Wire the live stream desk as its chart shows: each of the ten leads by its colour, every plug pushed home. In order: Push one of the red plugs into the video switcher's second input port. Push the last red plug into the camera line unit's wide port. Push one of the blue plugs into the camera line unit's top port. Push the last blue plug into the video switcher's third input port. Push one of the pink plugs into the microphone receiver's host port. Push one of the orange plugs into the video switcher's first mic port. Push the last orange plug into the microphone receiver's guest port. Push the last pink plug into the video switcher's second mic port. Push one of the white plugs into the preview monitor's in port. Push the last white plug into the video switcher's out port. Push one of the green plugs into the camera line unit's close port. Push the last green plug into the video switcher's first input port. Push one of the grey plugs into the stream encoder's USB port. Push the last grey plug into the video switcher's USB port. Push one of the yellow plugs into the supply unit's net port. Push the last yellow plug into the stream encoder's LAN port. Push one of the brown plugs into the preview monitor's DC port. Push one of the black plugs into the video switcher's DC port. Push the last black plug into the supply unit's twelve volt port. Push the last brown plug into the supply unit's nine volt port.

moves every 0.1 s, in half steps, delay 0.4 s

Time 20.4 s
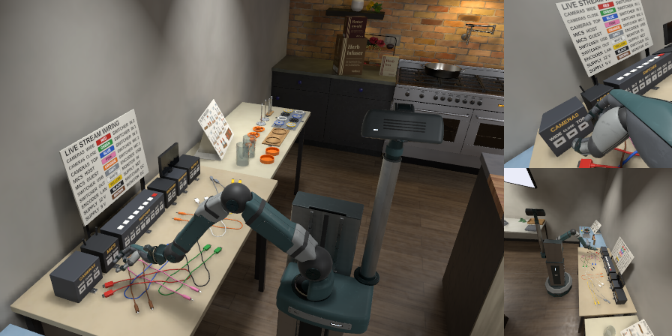C529 R391773539421545460455500589022t515521624i516572625m506543574e502684525

hold
R507516507
R515538515502502498500
R522564522504504497500
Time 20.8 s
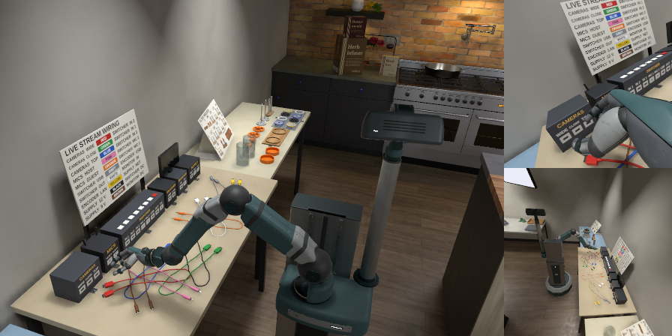C529 R390773537421545459454500589022t515521624i516572625m506543574e501684521

R528578527504504497500
R525568526502504498500
R520548519502502498500
R512526508
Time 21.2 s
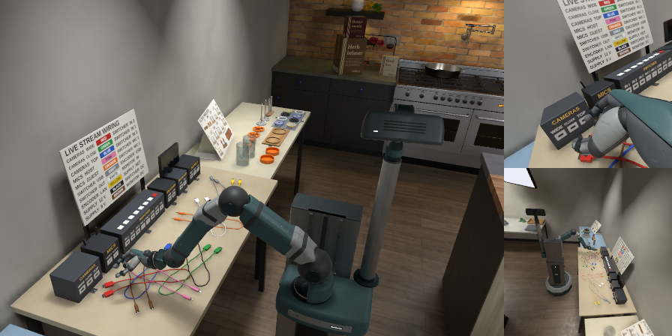C529 R392778539421546460455500589022t515521624i516572625m506543574e500686522

hold
R500500502500500500500
hold
R496502499
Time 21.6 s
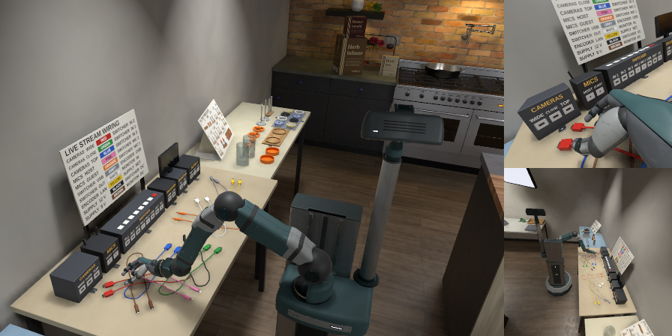C529 R397791544421548463457499590022t515521624i516572625m506543574e496693526

R475510488502496498500
R453522476501494496500
R442536470503492495500
R442542472503492495500
R462534483
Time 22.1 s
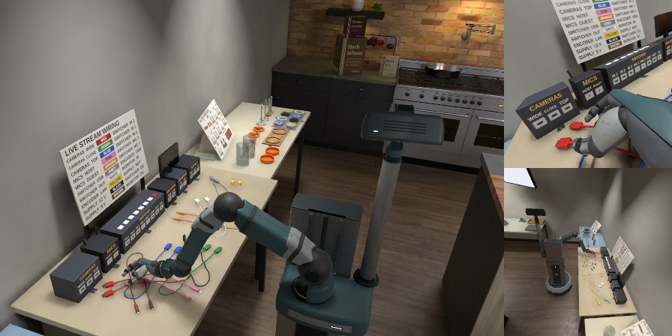C529 R397792544421549463457499590022t515521624i516572625m506543574e496694526

R486524492500498498500
R498512498
hold
hold
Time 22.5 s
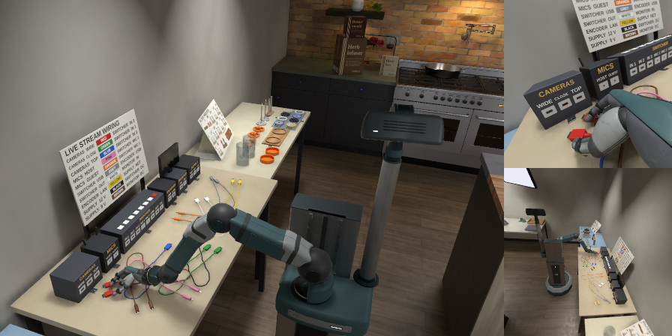C529 R385800538425552459452499588022t515521624i516572625m506543574e490703523

hold
Ri499500501
Rt500505500i499497500
Ri500496500
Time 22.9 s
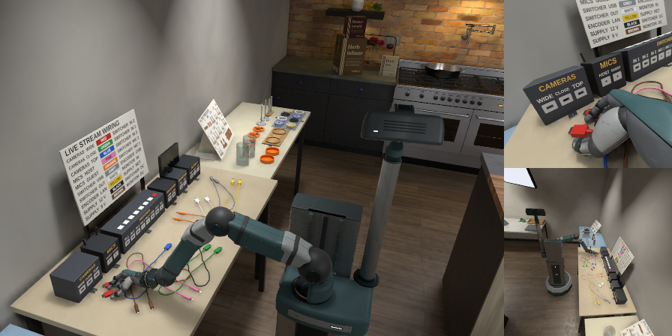C529 R384802537425552459451499587022t515521624i516572625m506543574e489706523

Rt500505500i500494500
Rt500504500i500495500
Rt500504500i500495500
Rt500504500i500494500
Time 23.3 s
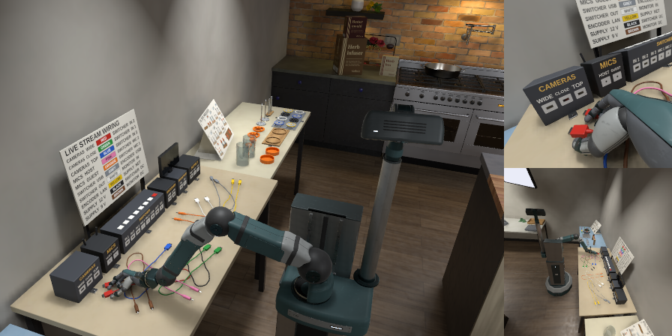C529 R384802537425552459451499587019t515523624i515571626m506543574e489706523

Rt500504500i500495500
Rt499504500i500495500
Rt500505498i501494498
Rt501516495i503483494m500500497
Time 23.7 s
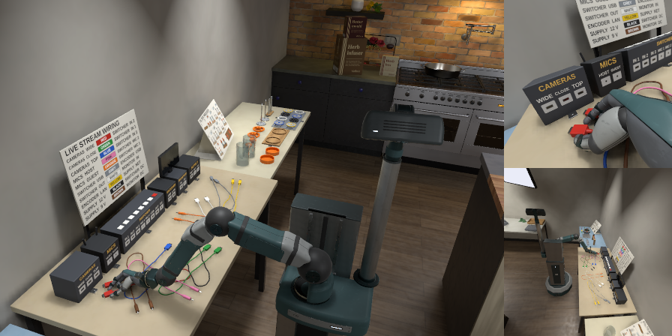C529 R384802537425552459451499587011t516528624i515566625m506543574e489706523

Rt503525490i505474489
Rt503528489i505473488m500500497
Rm500500497
Ri505474489m500500497
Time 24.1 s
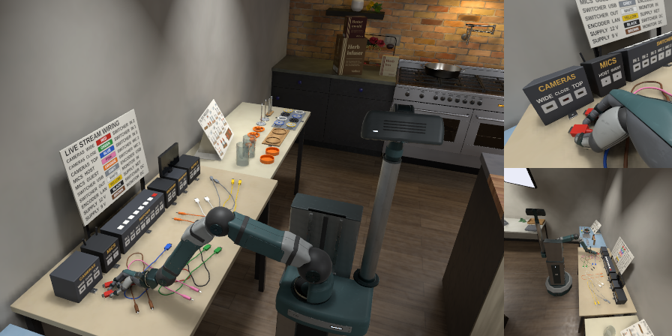C529 R384802537425552459451499587008t515530624i516562626m506543574e489706523

Rm500500497
Rm500500497
hold
Rm500500497
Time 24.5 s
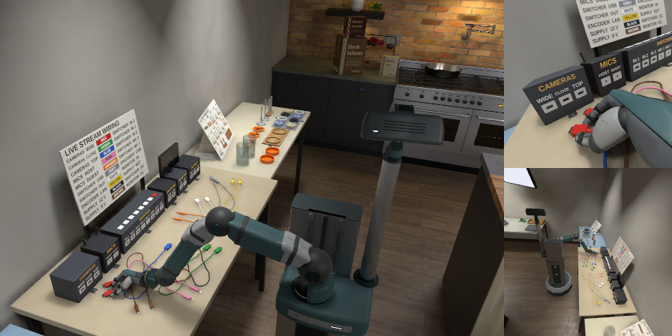C529 R384802537425552459451499587006t515531624i515561625m506544570e489706523

R502496502
R505486503m500500497
R509470506
R518448509500502500500
R525430514m500501498
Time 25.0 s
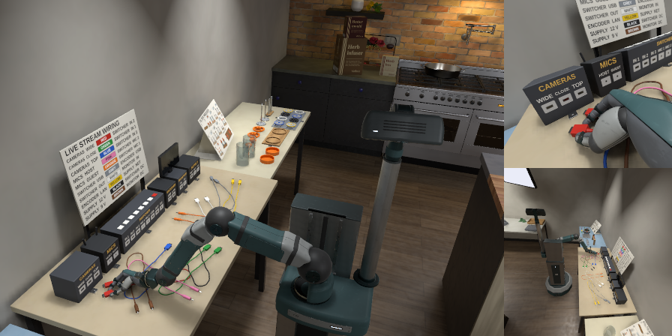C529 R384802537425552459451499587006t515532624i515561625m506544566e489706523

R534412516500504502500
R540398517500504502500
R544390518500504500500
R546386518498506498500
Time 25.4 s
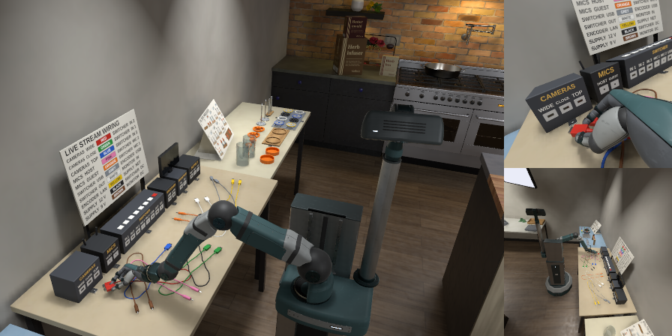C529 R387794539425552460452499588006t515532624i515561625m507544564e492700523

R544384516498506500500
R542382517500504500500
R540384517500504500500
R538382517498506500500
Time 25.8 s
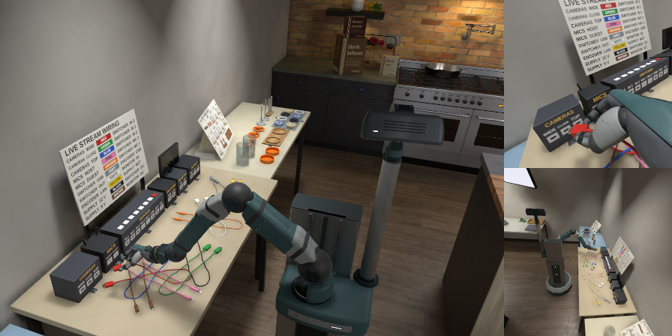C529 R396772543423552463456499590006t515532624i515561625m507545562e503682523

R535382516
R535382516500504498500
R535380516500504498500
R531380515500504500500
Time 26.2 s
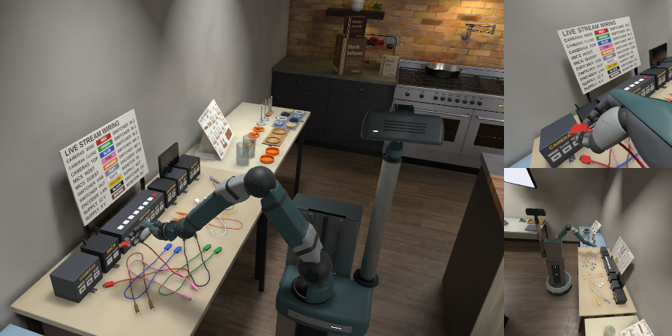C529 R405747547421551465459499591006t515532624i515561625m507545562e520666520

R520380510500504500500
R509378506
R505374503
R502374500498500500500
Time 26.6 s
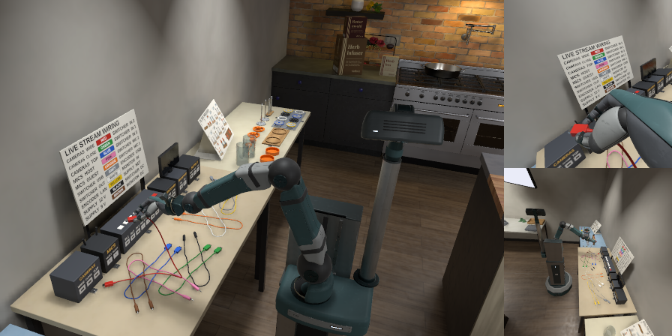C529 R412721551420551468463500593006t515532624i515561625m507545562e538656516

R500374500498500502500
R498376500501500504500
R500376500501500506500
R502378500502500510500
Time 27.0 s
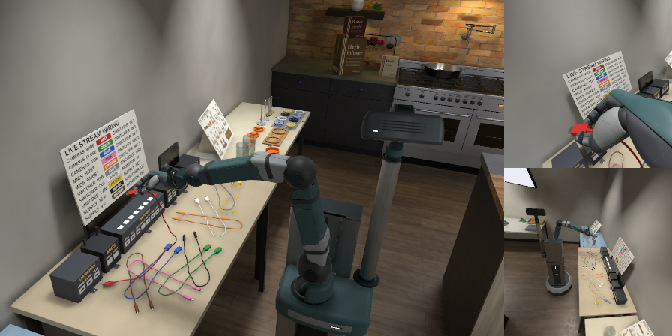C529 R415694552420551469464500593006t515532624i515561625m507545562e549652513

R502378500505500517500
R500378500506500521500
R500378498506500523500
R502378498509500525500
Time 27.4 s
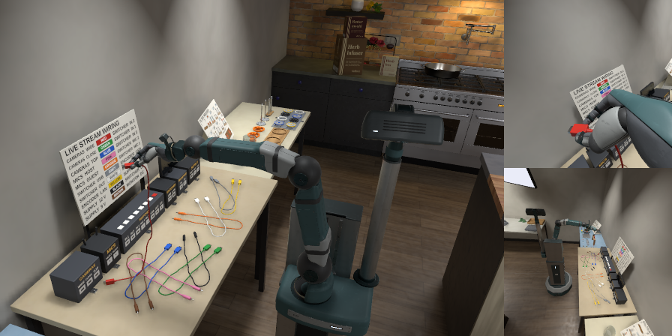C529 R415667552418548469465499593006t515532624i515561625m507545562e552652511

R502378500509500525500
R502380500507500525500
R500380500507500525500
R500382498506500523500
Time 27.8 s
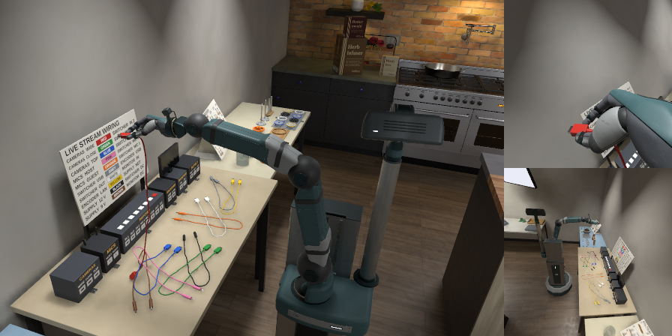C529 R414640552412537471465489593006t515532624i515561625m507545562e552652512

R497392486506498521500
R493408475505496517500
R489440465502494512500
R489470461501492508500
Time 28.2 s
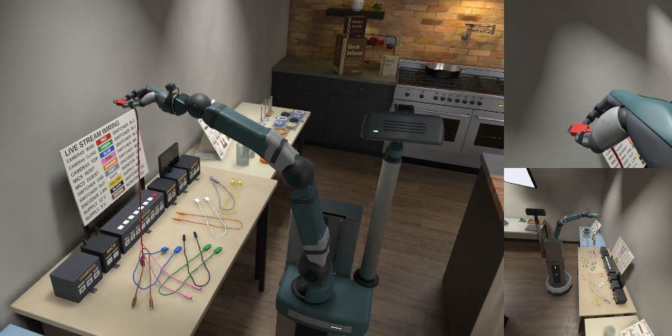C529 R415613552406522473468478592006t515532624i515561625m507545562e548653513

R493488475
hold
hold
hold
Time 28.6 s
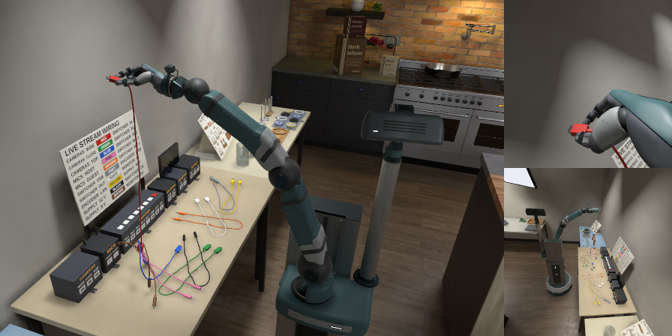C529 R413597546406514470467473591006t515532624i515561625m507545562e538656516

hold
hold
hold
hold
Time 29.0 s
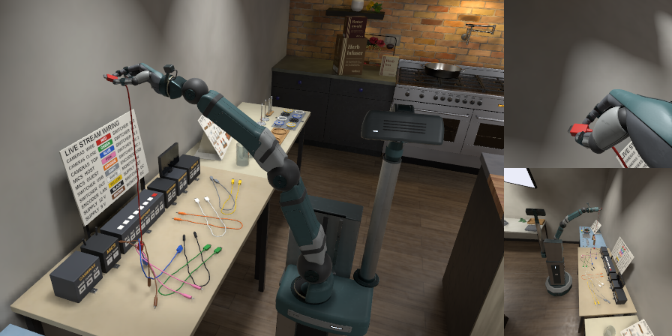C529 R412596544406513469467472590006t515532624i515561625m507545562e537656515

hold
hold
hold
hold
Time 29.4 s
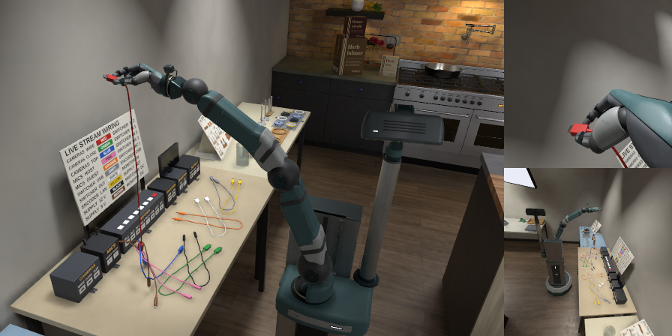C529 R412596544406512469467472590006t515532624i515561625m507545562e537656515

hold
hold
hold
hold
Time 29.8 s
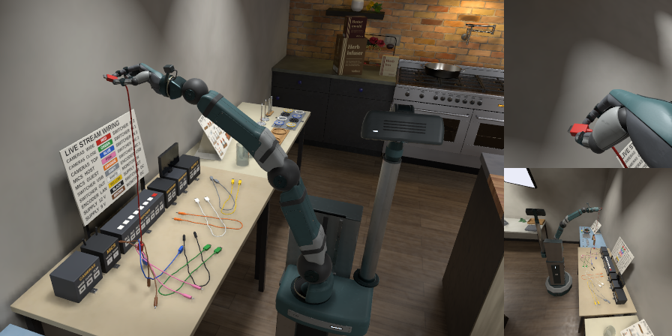C529 R412596544406512469467472590006t515532624i515561625m507545562e537656515

hold
hold
hold
hold
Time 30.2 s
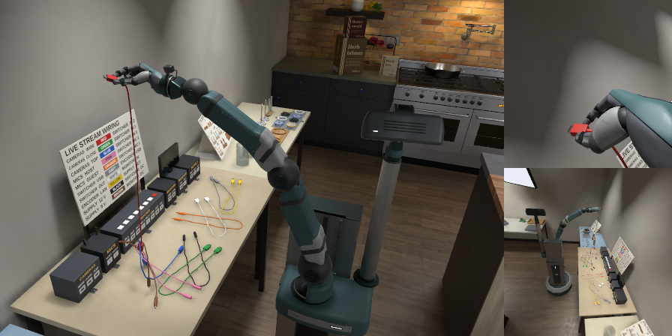C529 R412596544406512469467472590006t515532624i515561625m507545562e537656515

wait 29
R500548500
R500598500
R504616497
R502616500
R498584500
R498494500
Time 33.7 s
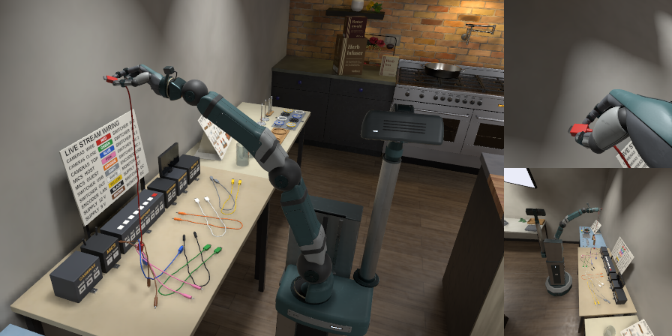C529 R412600544406513469467472590006t515532624i515561625m507545562e541655514

R500416498
R500386500
R498384500
R500438500
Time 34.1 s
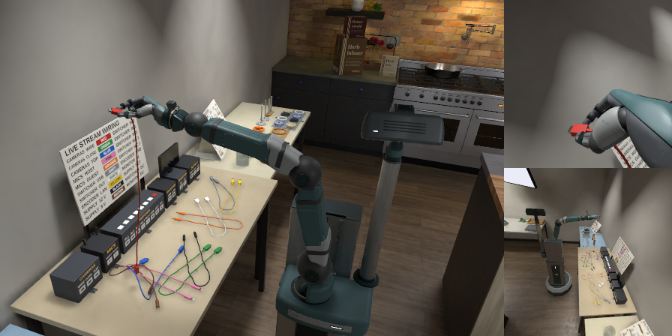C529 R412622544406512469467472590006t515532624i515561625m507545562e553651510

R500530500
R504590499
R506612499
R500614500
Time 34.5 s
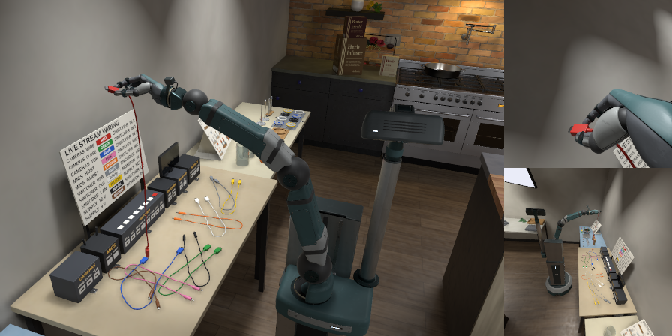C529 R412601544406513469466472590006t515532624i515561625m507545562e542654514

R498548500
R500454500
R500396500
R498384500
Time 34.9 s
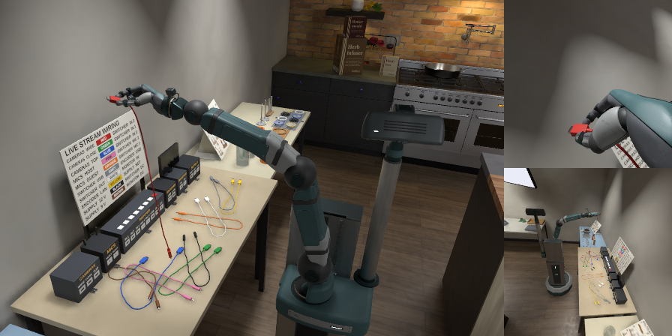C529 R413615544406512469467472590006t515532624i515561625m507545562e550652511

R498390500
R502428500
hold
hold
